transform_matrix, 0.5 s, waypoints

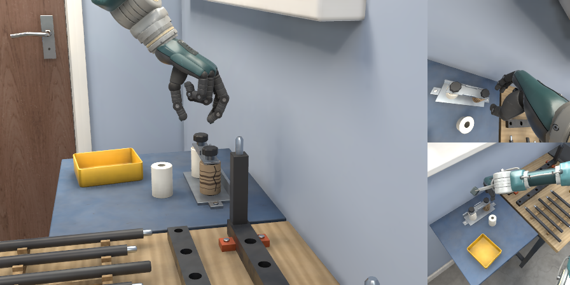R 503 -387 964, -1 0 -100, 77 -64 -1, 36, tips 15 23 124, 23 74 125, 6 75 125, -10 40 65, -21 39 59. Base. Camera 10 -1204 1197, 52 80 -29, 84 -54 0
matrix: 0.642 0.767 -0.013 0.503 0.767 -0.642 0.001 -0.387 -0.007 -0.011 -1.000 0.964; gripper: 0.036; thumb: 0.015 0.023 0.124; index: 0.023 0.074 0.125; middle: 0.006 0.075 0.125; ring: -0.010 0.040 0.065; little: -0.021 0.039 0.059
base: 0.000 0.000 0.000

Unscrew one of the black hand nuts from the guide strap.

matrix: 0.844 0.535 -0.012 0.526 0.535 -0.845 0.003 -0.393 -0.009 -0.009 -1.000 0.941; gripper: 0.043; thumb: 0.015 0.018 0.124; index: 0.024 0.075 0.125; middle: 0.006 0.076 0.125; ring: -0.010 0.040 0.066; little: -0.020 0.039 0.060
